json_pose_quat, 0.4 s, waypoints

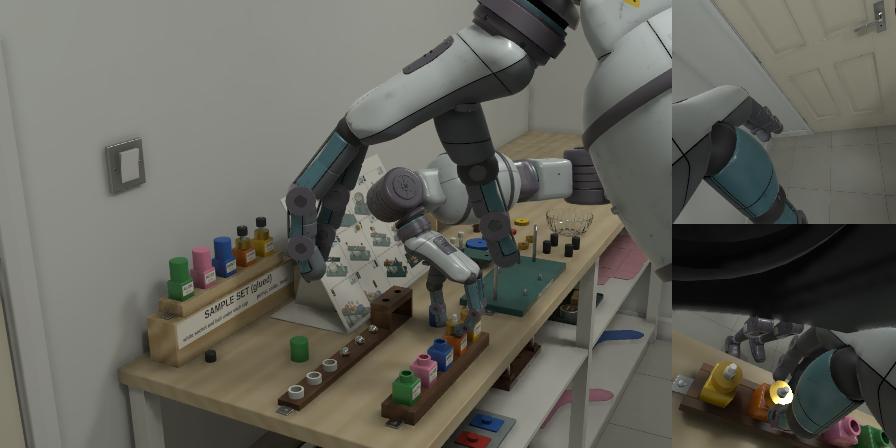R 576 -400 87, 1 1 -100, -79 61 0, 25, tips 21 35 154, 34 83 155, 9 79 155. L 699 398 517, 0 0 -100, -100 0 0, 119, tips 21 14 152, 30 -130 154, 6 -130 154. Base. Camera 731 994 733, 4 -95 -31, -100 -3 -3
{"right": {"position": [0.576, -0.400, 0.087], "rotation": [0.005, -0.439, 0.899, 0.002], "gripper": 0.025, "thumb": [0.021, 0.035, 0.154], "index": [0.034, 0.083, 0.155], "middle": [0.009, 0.079, 0.155]}, "left": {"position": [0.699, 0.398, 0.517], "rotation": [0.001, 0.707, -0.707, 0.000], "gripper": 0.119, "thumb": [0.021, 0.014, 0.152], "index": [0.030, -0.130, 0.154], "middle": [0.006, -0.130, 0.154]}, "base": [0.000, 0.000, 0.000]}

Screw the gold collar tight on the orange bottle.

{"right": {"position": [0.575, -0.401, 0.087], "rotation": [0.001, -0.258, 0.966, 0.000], "gripper": 0.006, "thumb": [0.023, 0.053, 0.149], "index": [0.032, 0.074, 0.153], "middle": [0.008, 0.071, 0.152]}, "left": {"position": [0.699, 0.398, 0.518]}}
